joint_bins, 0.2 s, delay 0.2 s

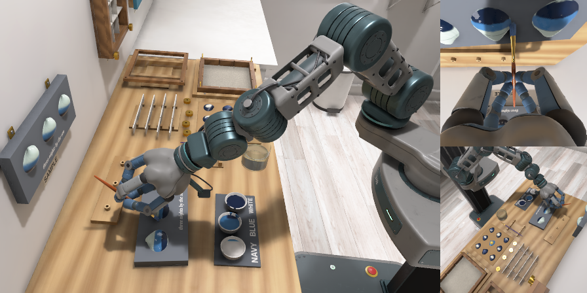R joints 45 -80 47 86 22 3 -24, 752 133 98, 74 6 -67, 43 73 54, 12, tips 0 -15 156, 15 0 157, 0 17 156, -14 0 157. Torso joints 574. Base. Camera 563 620 670, 1 -77 -64, -99 -7 8

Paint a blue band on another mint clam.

132 129 125 131 124 128 124 0 128 128 128 128 128 128 128 128 128 128 128 128 128 128 128 128
